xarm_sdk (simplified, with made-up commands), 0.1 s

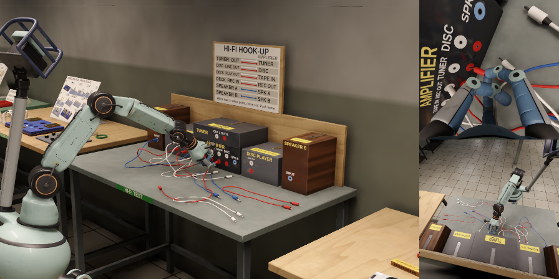R 686 -215 36, 70 -12 -71, -70 11 -71, 14, tips 0 28 100, 4 -3 140, -11 3 144. Base. Camera -935 -1950 745, 66 71 -24, 73 -68 0
arm.set_servo_cartesian([686.0, -214.6, 35.8, -134.9, -0.4, -99.3])
arm.set_gripper_position(81)
arm.move_thumb(0.0, 27.5, 99.6)
arm.move_index(4.3, -2.6, 139.5)
arm.move_middle(-11.4, 3.1, 143.5)
base.move(0.0, 0.0, 0.0)

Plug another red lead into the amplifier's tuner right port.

arm.set_servo_cartesian([689.5, -212.7, 32.8, -134.8, -0.4, -99.3])
arm.set_gripper_position(63)
arm.move_thumb(0.0, 27.5, 100.3)
arm.move_index(-10.3, -3.1, 129.6)
arm.move_middle(0.4, 0.2, 137.5)
